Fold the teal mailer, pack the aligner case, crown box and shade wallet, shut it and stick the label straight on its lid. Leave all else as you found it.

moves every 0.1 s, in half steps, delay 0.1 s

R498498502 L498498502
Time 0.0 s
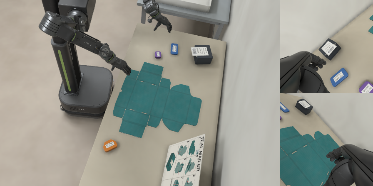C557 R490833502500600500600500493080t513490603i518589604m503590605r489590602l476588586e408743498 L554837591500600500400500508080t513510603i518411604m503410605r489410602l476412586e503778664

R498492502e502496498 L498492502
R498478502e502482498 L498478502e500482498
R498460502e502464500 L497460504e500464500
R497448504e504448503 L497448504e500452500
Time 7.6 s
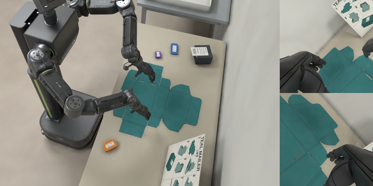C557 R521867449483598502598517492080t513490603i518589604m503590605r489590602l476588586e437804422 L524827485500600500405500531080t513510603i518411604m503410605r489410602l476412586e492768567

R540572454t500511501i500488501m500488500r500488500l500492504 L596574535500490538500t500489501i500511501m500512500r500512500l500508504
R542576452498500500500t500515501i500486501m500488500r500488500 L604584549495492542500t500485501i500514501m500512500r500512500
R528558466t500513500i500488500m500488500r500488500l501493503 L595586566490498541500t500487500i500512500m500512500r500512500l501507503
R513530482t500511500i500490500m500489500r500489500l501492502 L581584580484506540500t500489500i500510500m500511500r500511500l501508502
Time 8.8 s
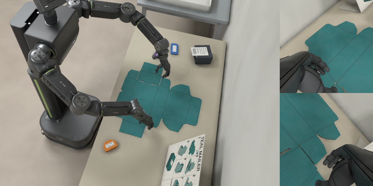C557 R528880441482598501598518492039t513515604i518566605m503568605r490569602l477570592e442811429 L551862522464593491417473549039t513485604i518434605m503432605r490432602l477430592e494798587

Rt500499500 L515588598525492470500t500501500
Rl500501500 L513588583527488472500
L507566556522490479500l500499500
hold
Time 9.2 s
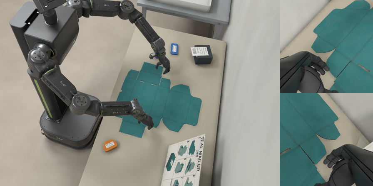C557 R528880441482598501598518492044t513511605i518568606m503568605r490569602l477569592e442811429 L555876538479598502413481545044t513489605i518432605m503432605r490432602l477431592e491802596

hold
hold
hold
hold
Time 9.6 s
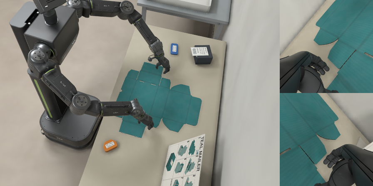C557 R528880441482598501598518492044t513511605i518568606m503568605r490569602l477570592e442811429 L556881542485599507411483542044t513489605i518432605m503432605r490432602l477430592e491803596

hold
hold
L494496499
hold
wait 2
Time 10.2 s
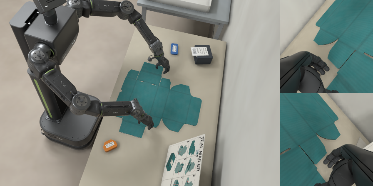C557 R528880441482598501598518492044t513511605i518568606m503568605r490569602l477570592e442811429 L555880542485599507411483541044t513489605i518432605m503432605r490432602l477430592e491803596

hold
R498520498 L498520498
R497540495 L497540493e503522470
R496546497 L497546491
R494536499 L495536493
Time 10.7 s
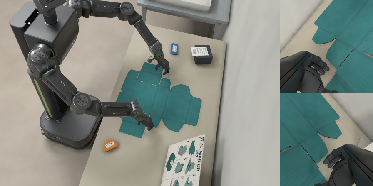C557 R528884440482598501598518492044t513511605i518568606m503568605r490569602l477570592e442812431 L555884542484598507411483541044t513489605i518432605m503432605r490432602l477430592e491804595

R491520507 L489520494
R482508513 L478508497
R465500517 L459500504
R446498520e468492459 L439498513
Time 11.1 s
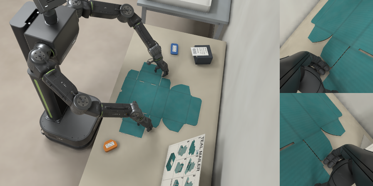C557 R527888441482598501598518492044t513511605i518568606m503568605r490569602l477570592e442814432 L554888541484599507411483541044t513489605i518432605m503432605r490432602l477430592e491806593

R432498522500498500500e455488448 L424498518500498500500
R424498522 L418498521
R424500520 L415500523500498502500
R424500518502498502500 L418500521500498502500
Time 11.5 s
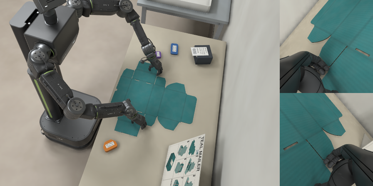C557 R517888444483599500598517492044t513511605i518569606m503568605r490569602l477570592e436813424 L542888543485599507410484541044t513489605i518431605m503432605r490432602l477430592e489804602

R428500519i500498500 L420500520e481496546
R430500517 L424500518500498502500i500502500e481494542
R434502518500498500500 L428500519e482494538
R439502517500496500500 L430500519500498502500
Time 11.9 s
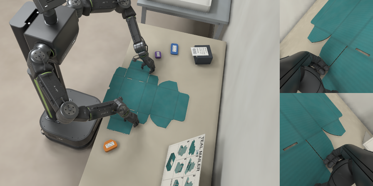C557 R506888447483599501598517493044t513511605i518568606m503568605r490569602l477570592e428812417 L530888547485599507410484540044t513489605i518432605m503432605r490432602l477430592e485803611

R441500515 L434500518
R446500512 L439500515
R449500512 L446500512
R456500511i500499499 L451500513502498500500
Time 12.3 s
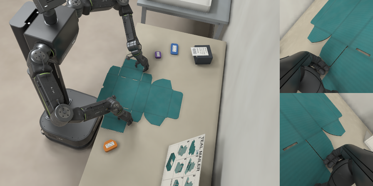C557 R497888450483599500598517494044t513511605i517568605m503568605r490569602l477570592e422812414 L520888549485599506409483539044t513489605i518432605m503432605r490432602l477430592e482803617

R460500510 L458500510
R466500509502498502500 L462500510
R470500507 L468500507500500502500
R477500506i500500501 L473500506
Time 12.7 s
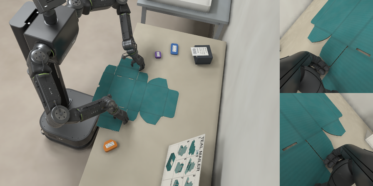C557 R491888451483599501598517495044t513511605i517567605m503568605r490569602l477570592e418813411 L513888551485599507409483538044t513489605i518432605m503432605r490432602l477430592e479804620

R483500503 L481500505
R488498502i500500501 L487500504
R497496495 L497496504
R504490490 L507490505
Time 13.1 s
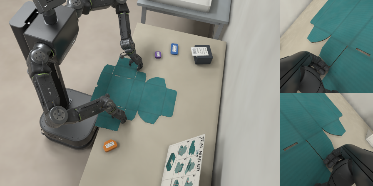C557 R488888452483598501598517495044t513511605i517569606m503568605r490569602l477570592e416813411 L510888552484599507409483538044t513489605i518432605m503432605r490432602l477430592e478804622

R506480491e507484497 L509480506
R503472494 L506472503
R500476500 L500476502i500499500
hold
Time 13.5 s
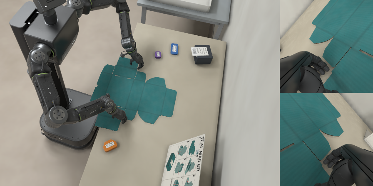C557 R489885450482598501598518495044t513511605i517568606m503568605r490569602l477570592e416811410 L512885552484598507409483538043t513489605i518433605m503432605r490432602l477430592e478802623

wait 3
R498498500
hold
R498498498
hold
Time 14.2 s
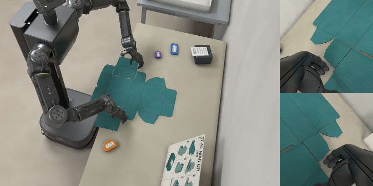C557 R489884450482598501598518495044t513511605i517568606m503568605r490569602l477570592e416810410 L512884552484598507409483538044t513489605i518432605m503432605r490432602l477430592e478802623

hold
hold
R498494500506490489500t500503500i500497500m500497500r500497500l500498500 L513490492491490509500t500498500i500502500m500502500r500502500l500502500e507492493
R498490502513482480500t500505500i500495500m500495500r500495500l500496500 L529482484481480515500t500494500i500503500e512488488
R497488508519474471500r500495500l500496500 L546478477474474522500t500498500i500502500
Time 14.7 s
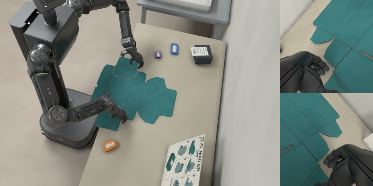C557 R489883450483599501599517497043t513511605i517567606m503567605r490568602l477570592e415810409 L512884552483598506409482538043t513489605i518432605m503433605r490432602l477430592e478802623

R493490517521472469500t500510499i500495499l500496500 L557480473472472526500t500493499i500504500m500502500l500501500
R490492525521472467500t500501500i500499500m500499500l500499500 L565480472472470526500t500501500i500501500m500501500
R486496534522474465500l500499500 L569482472472470526500t500502500i500499500
R481500544524476465500i500501500 L566482478470470526500i500498500
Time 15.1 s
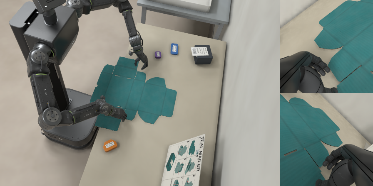C557 R489882453499599510599500512030t513519604i517561605m503563605r490563602l477565592e408810407 L520881547470595488407474527035t513483604i518436605m503435605r490434602l477432592e480800620

R475502553524476463500 L561482483470470526500i500499500
R470502562524476463500 L552480490470470526500
R464502571524476463500 L543482495470472526500
R457502580522478461500 L536484502470472526500
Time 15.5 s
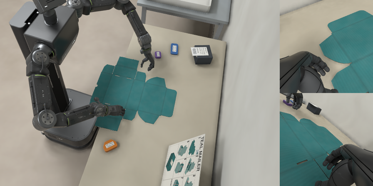C557 R487882461516596524595478524034t513516605i517562605m503563605r490563602l477565592e401814406 L530878543460586467408463517039t513486604i518435605m503435605r490434602l477432592e483801616

R450500587522480461500 L532488505470472526500
R439498592521484459500 L525492506470472526500
R431494592521486457500 L521494505470472526500
R417488592519488456500 L519498505470472526500
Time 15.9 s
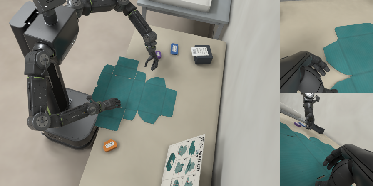C557 R480881475532587538584455531034t513516605i517562605m503563605r490563602l477565592e390827411 L536875543455572447413452510039t513487604i518435605m503435605r490434602l477432592e482804615

R405484588515492454500 L517500505470472526500
R392480580513496454500 L515502504469472528500
R384480571509502453500 L515504506469472528500
R376486555507506453500 L513504506467472527500e493528491
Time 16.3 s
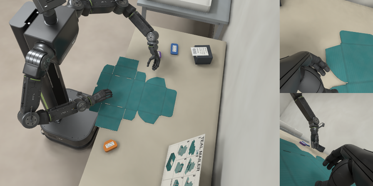C557 R466879490549573548568434531034t513516605i517562605m503563605r490563602l477565592e370840424 L539875543455554429420441506039t513487604i518435605m503435605r490434602l477432592e481809615

R374498541503512454500 L511504506468472525500
R383522524503518456500 L511504506470472526500
R399548512503524458500 L509506506470472526500
R430578507504530462500 L507504507469472528500
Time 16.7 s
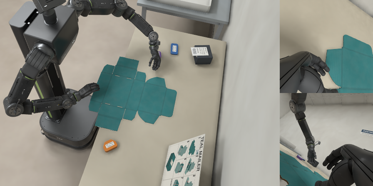C557 R448877498568556548550417526034t513516605i517562605m503563605r490563602l477565592e345843443 L541875544460534415429430506039t513487604i518435605m503435605r490434602l477432592e480814614

R461594506507532467500 L507504507469472528500
R483576507507524479500 L505502507469472528500
R493544505506514489500 L503500507470472526500
L501498508470474526500e475538504
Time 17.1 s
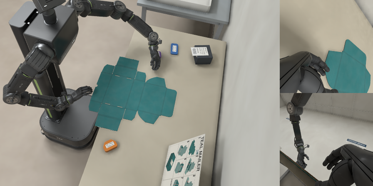C557 R439889498584539538536408517034t513516605i517562605m503563605r490563602l477565592e340847463 L543875544471513405439421508039t513487604i518435605m503435605r490434602l477432592e478819613

L498496510470474526500e473540506
R498502500 L497496508479482519500e477532504
Le488516502
L498498502495496503500
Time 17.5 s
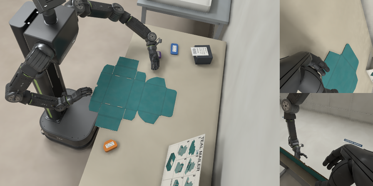C557 R439891499585538536535407515034t513516605i517562605m503563605r490563602l477565592e341848465 L544874546484494402449415514039t513487604i518435605m503435605r490434602l477432592e474825614

hold
hold
hold
R519498507t500503500i500499500r500498500l500498500
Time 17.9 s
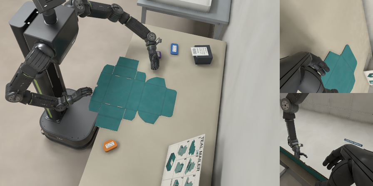C557 R439891499585538536535407515034t513516605i517562605m503563605r490563602l477565592e341848465 L544874546485492401450414515039t513487604i518435605m503435605r490434602l477432592e473825614

R538500516t501510498i500495499m500498499r500496500l500496500
R555500523t500502500i500499500m500499500
R557500523t501512497i500494499m500496499
R542498517t499498501i500500501m500499501
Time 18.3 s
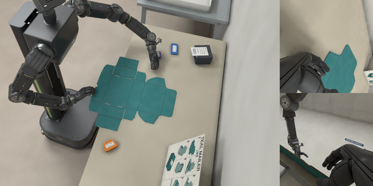C557 R445891501585538536535407515026t513521604i517560605m503561605r490560602l477561592e344850466 L544874546486492401450414514039t513487604i518435605m503435605r490434602l477432592e473825614

Rt500504499i500498500m500499500
R508498503t499494502i500501501m500499501
Rt500500501i500497500m500498500r500497500l500497500
Rt500502501i500495500m500495500r500495500l500495500
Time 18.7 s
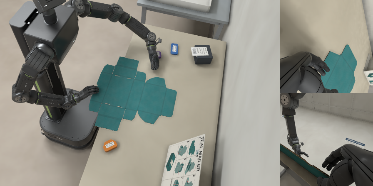C557 R450891503585538536535407515023t513523604i517558605m503559605r490559602l477561592e348853468 L544874546485492401450414515039t513487604i518435605m503435605r490434602l477432592e473825614

Rt500505500i500494500m500495500r500495500l500495500
Rt500505500i500495500m500495500r500495500l500495500
Rt500505500i500495500m500495500r500495500l500495500
Rt500505500i500494500m500495500r500495500l500495500
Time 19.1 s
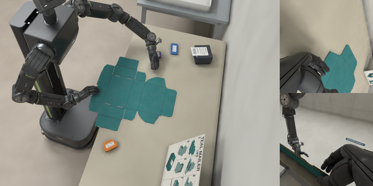C557 R450891503585538536535407515013t513527605i517552606m504554605r490553602l477555592e348853468 L544874546485492401450414515039t513487604i518435605m503435605r490434602l477432592e473825614

Rt500505500i500494500m500495500r500495500l500494500
Rt500505500i500494500m500495500r500494500l500494500
Rt500499500i500494500m500495500r500494500l500494500
Ri500498499m500495500r500495500l500495500
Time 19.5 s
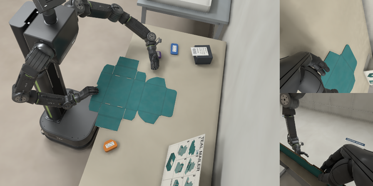C557 R450891503585538536535407515003t513531605i518546606m504548605r490546603l476548592e348853468 L544874546485492401450414515039t513487604i518435605m503435605r490434602l477432592e473825614

Ri500499499m500495500
Rt501519494i499491497m500497498r500495499l501496500
Rt503533484i499486493m500495496
Rt506541475i498480489m501492494r501494497
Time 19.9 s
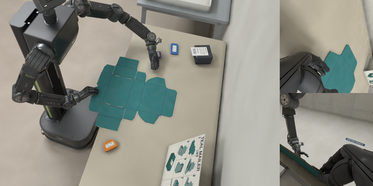C557 R450891503585538536535407515000t513531605i517543606m503544605r489543603l477543592e348853468 L544874546485492401450414515039t513487604i518435605m503435605r490434602l477432592e473825614

R496502499500500500500t505537477i499478488r502492496
R494512501503500496500t505535479i499477488r502491496
R490524500504500490500m500490494r502492496
R490534500506500487500
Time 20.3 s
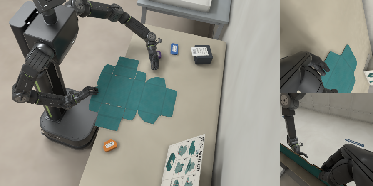C557 R450891503586535536533406514000t514534604i517545606m505545605r489544603l477541592e348853468 L544874546485492401450414515039t513487604i518435605m503435605r490434602l477432592e473825614

R494540499506500485500
R500542500508500485500r501491495l500498499
R504538499508500485500
R504528499l501497498
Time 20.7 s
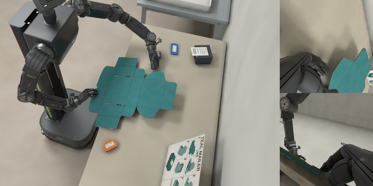C557 R449897503590525537523403510000t513533604i517544606m506546605r490546603l477542592e354856471 L544874546485492401450414514039t513487604i518435605m503435605r490434602l477432592e473825614

hold
R502510498502498502500i498479489l503496498
hold
hold
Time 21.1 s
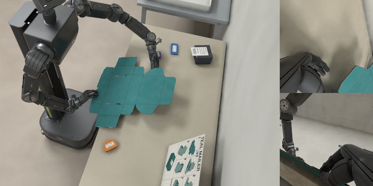C557 R449899503591520537518402509000t512533604i518543606m507545605r489546603l477543592e359859472 L544874546485492401450414515039t513487604i518435605m503435605r490434602l477432592e473825614

hold
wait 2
L501500496
hold
hold
